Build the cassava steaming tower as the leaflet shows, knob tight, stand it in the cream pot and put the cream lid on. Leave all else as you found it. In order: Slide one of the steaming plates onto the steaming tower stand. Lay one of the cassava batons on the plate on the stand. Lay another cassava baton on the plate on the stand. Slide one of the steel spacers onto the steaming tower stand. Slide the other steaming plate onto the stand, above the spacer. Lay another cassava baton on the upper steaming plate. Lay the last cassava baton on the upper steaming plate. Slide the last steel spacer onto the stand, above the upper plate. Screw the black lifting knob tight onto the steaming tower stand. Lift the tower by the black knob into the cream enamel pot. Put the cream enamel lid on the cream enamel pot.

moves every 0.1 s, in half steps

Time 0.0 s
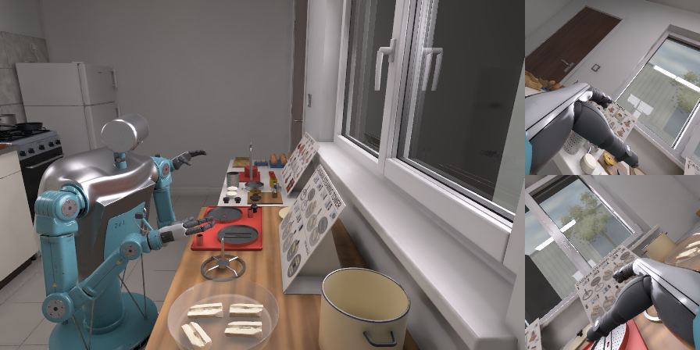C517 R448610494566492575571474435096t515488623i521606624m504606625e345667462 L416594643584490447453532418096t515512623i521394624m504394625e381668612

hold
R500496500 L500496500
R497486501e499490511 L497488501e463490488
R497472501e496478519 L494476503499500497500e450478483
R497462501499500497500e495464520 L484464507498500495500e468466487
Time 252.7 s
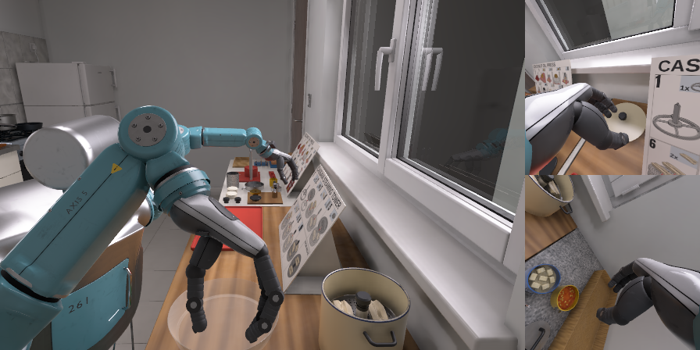C517 R491561322494588453599500488044t515517624i521577625m504576625e427563312 L527593556534591475434504425045t515483624i521423625m504423626e422552535

hold
B500500505
B500501519
L499500502 B500501537
B500501551
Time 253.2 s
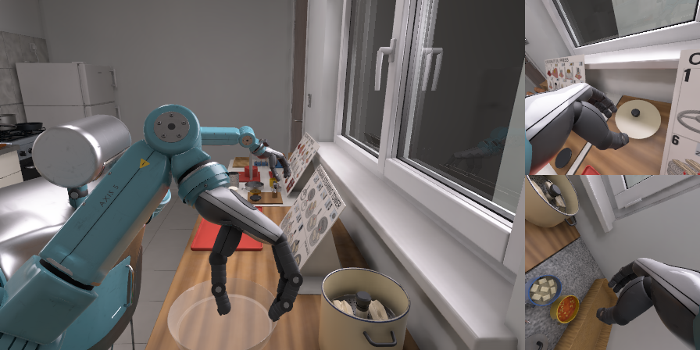C517 R499561332498588453600501496044t515517624i521577625m504576625e434563316 L516593568536591478440504420045t515483624i521423625m504423626e416552539

B500501556
B500501553
B501501543
B501501526
hold
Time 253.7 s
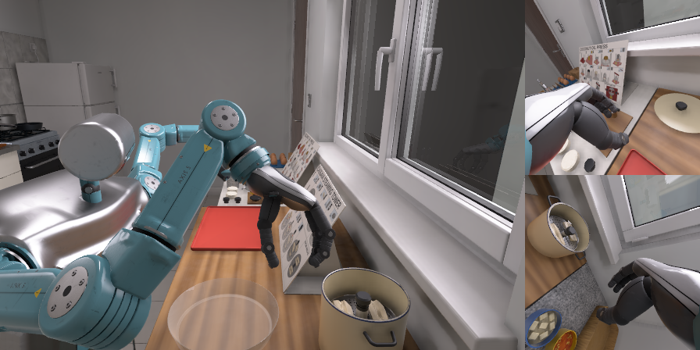C517 R513561355505588453599501511044t515517624i521577625m504576625e452562330 L493593591539590483453504412045t515483624i521423625m504423626e396552547

hold
hold
hold
hold
hold
L515510495500506500500
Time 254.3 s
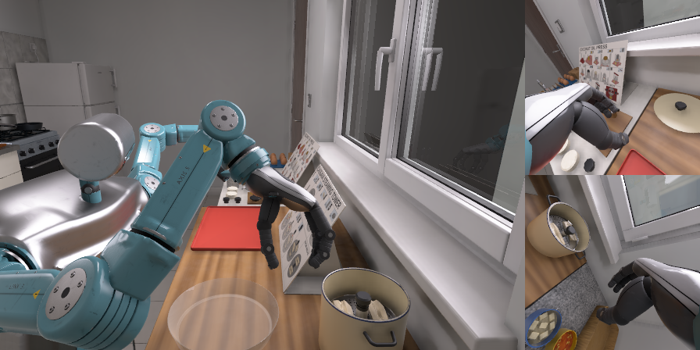C517 R512561355505588453599500511044t515517624i521577625m504576625e452563330 L494593590539591483452504412045t515483624i521423625m504423626e396552547

L533524487500510500500
L553540480500516500500
L565548475500522500500
L574554471500524500500
L575556469500524500500
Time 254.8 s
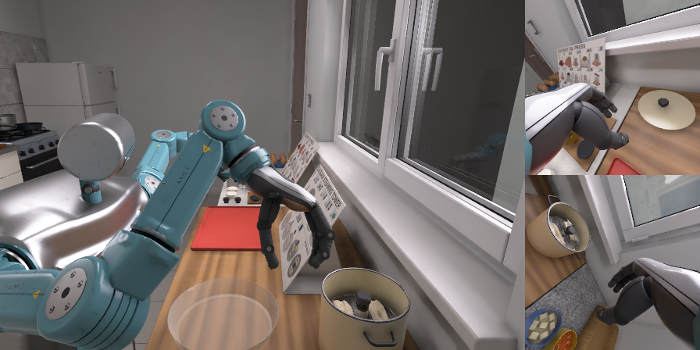C517 R512561355505588453599500511044t515517624i521577625m504576625e452563330 L507603584536591477439504421045t515483624i521423625m504423626e407560551

L572554470500524500500
L568550474500522500500
L553540480500518500500
L536526486501512498500
L518512492501506498500
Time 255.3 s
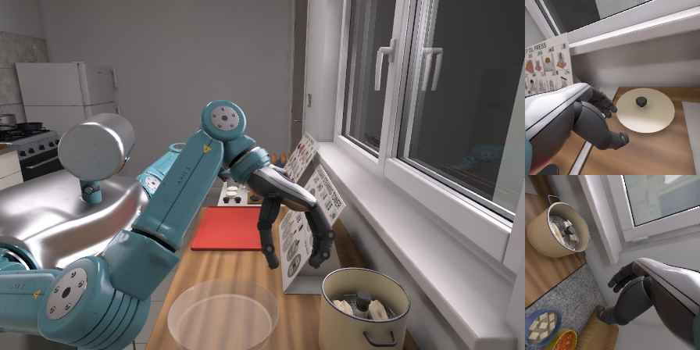C517 R512561355505588453599501511044t515517624i521577625m504576625e452563330 L522615578531591471426503433045t515483624i521423625m504423626e420572553

hold
hold
hold
B499504496
B495514487
B489529474
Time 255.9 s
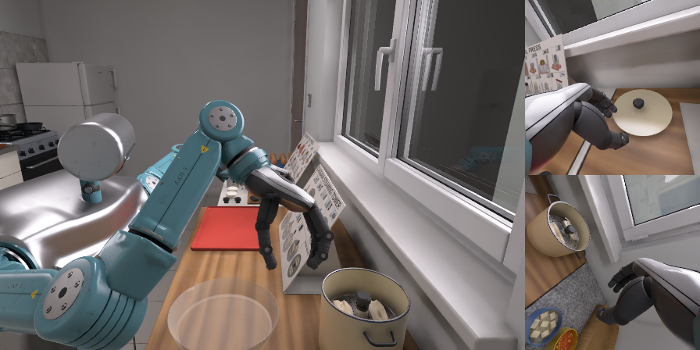C517 R511561354504588453600501509044t515517624i521577625m504576625e450563331 L526615577530591471424504435045t515483624i521423625m504423626e423572554

B485542462
B483550454
B482552453
B484548457
B487539465
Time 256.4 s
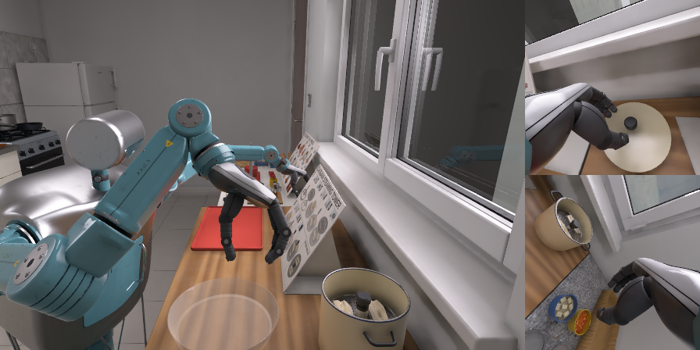C517 R496561358497588453600500495044t515517624i521577625m504576625e431563345 L543616576526591466416504447045t515483624i521423625m504423626e440572570

B491526476
hold
hold
hold
hold
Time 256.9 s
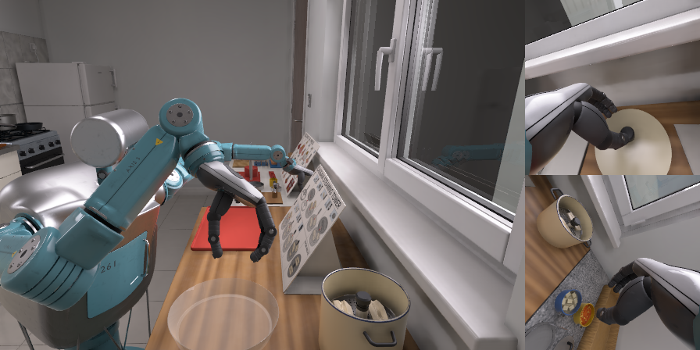C517 R491561360494588453599501489044t515517624i521577625m504576625e427563349 L550615575524591465413504452045t515483624i521423625m504423626e445572573

hold
hold
hold
L500482500
L500460500
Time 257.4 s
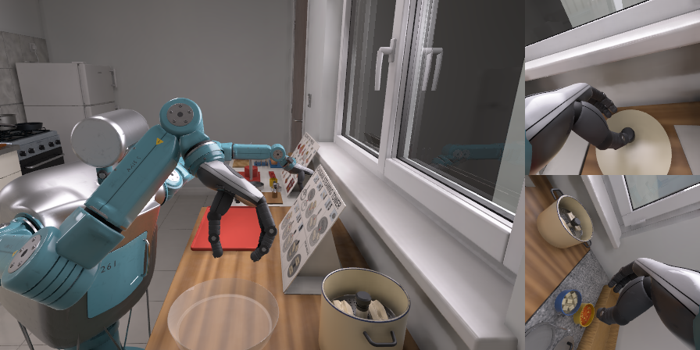C517 R491561360494588453599501489044t515517624i521577625m504576625e427563349 L550614575524591465413504452045t515483624i521423625m504423626e445572573

L500434500
L500420500
L501410498
L501406498
L501408498
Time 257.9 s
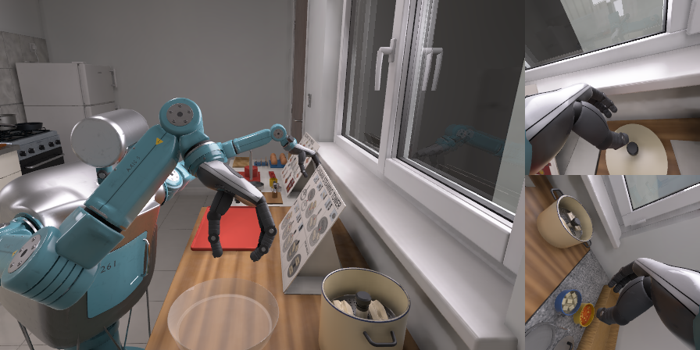C517 R491561360494588453599500489044t515517624i521577625m504576625e427562349 L550590575524591465413504452045t515483624i521423625m504423626e449574572

L501418503
L501438503
L501456498
L498474499
hold
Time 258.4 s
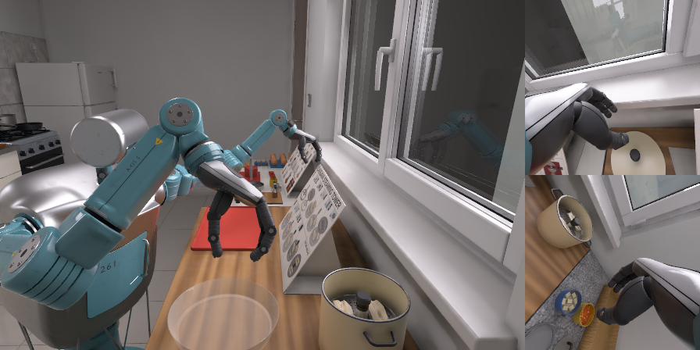C517 R491561360495588453599500489044t515517624i521577625m504576625e427562349 L550578575524591465413504451045t515483624i521423625m504423626e464581563

hold
L501500498
hold
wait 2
L501500498
hold
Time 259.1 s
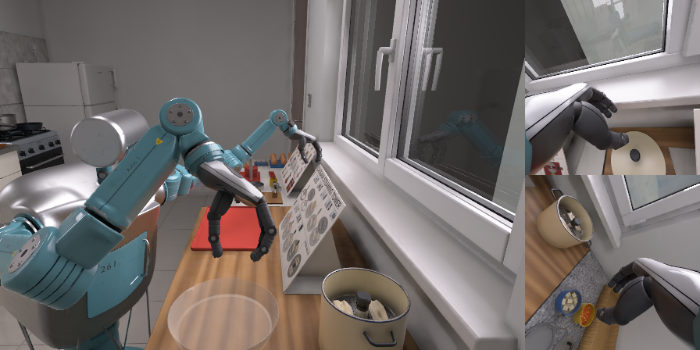C517 R491561360494588453599500489044t515517624i521577625m504576625e427563349 L550578575524591465413504452045t515483624i521423625m504423626e464581563

hold
hold
R497494501 L497494501
R496478502e498484508 L495478502e503488495
R496458502499500497500e497472517 L495460502e512474486
R496448502e499468522 L496450502499500497500e515462481
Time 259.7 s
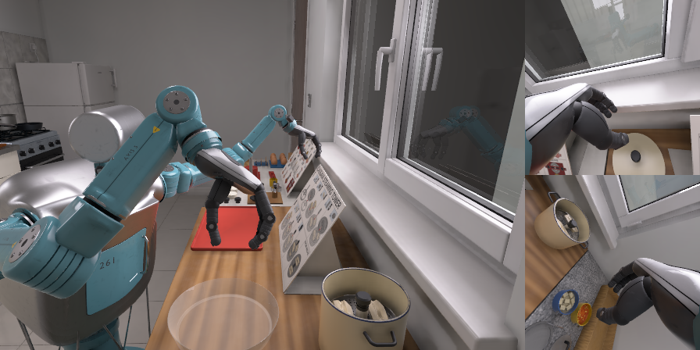C517 R490554360495588453599499489044t515517624i521577625m504576625e427559351 L549572575524590465413504452045t515483624i521423625m504423626e465578562

R497452501e498468524 L500452500e510456483
R500458500e496466523 L503456499e505452487
R503460499e496466523 L503458499e502452488
R504464498e496470523 L503464499e502454488
R505478498499500502500e498480520 L504476498501500503500e500464491
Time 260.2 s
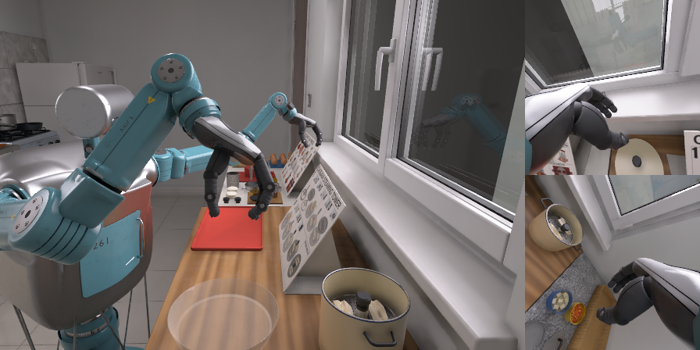C517 R490544360495588453599499489044t515517624i521577625m504576625e426550357 L550561575525590464413505452045t515483624i521423625m504423626e467566558

R505496498501500503500e503498515 L504492498e502482492
Re505506507 L504502498e504498493
hold
hold
R498496499
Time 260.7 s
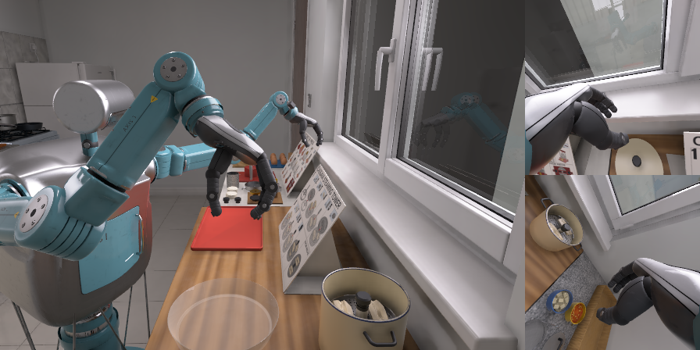C517 R491544360494588453599501489044t515517624i521577625m504576625e426550359 L550561575523591465413504452045t515483624i521423625m504423626e467564557

B501498500
B504491500
B510478500
B517464499
B522455498
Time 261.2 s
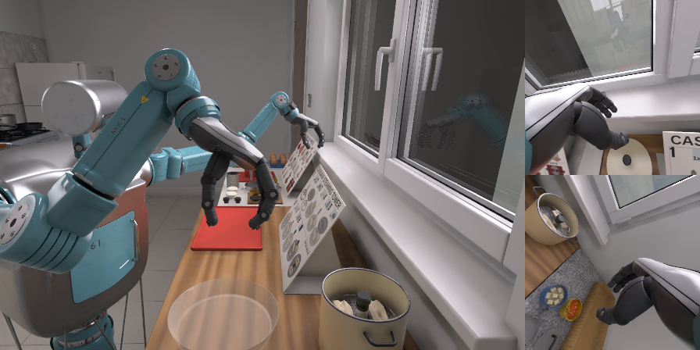C517 R491543348494588453599501489044t515517624i521577625m504576625e426550349 L551560562524590464412504452045t515483624i521423625m504423626e468564547

B524451498
B523452499
B520458499
B515468499
B509482500
